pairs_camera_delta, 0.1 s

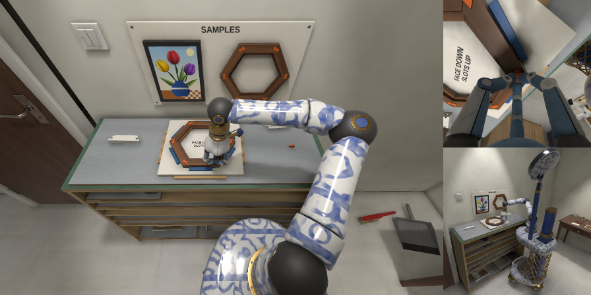R -23 48 724, -8 59 80, 0 80 -59, 4, tips 0 -9 147, 9 6 146, -9 5 146. Base. Head 0 52. Camera 662, 0 -62 -78

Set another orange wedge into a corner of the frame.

position x=-1 y=+1 z=+2 rotation rx=-0.9 ry=+3.2 rz=-2.6 grip=-4 thumb thumb_x=+0 thumb_y=+8 thumb_z=-4 index index_x=-10 index_y=-8 index_z=-6 middle middle_x=+9 middle_y=-5 middle_z=-5 | base forward=+0 left=+0 turn_left=+0.0 | head pan=-0.1 tilt=+0.0
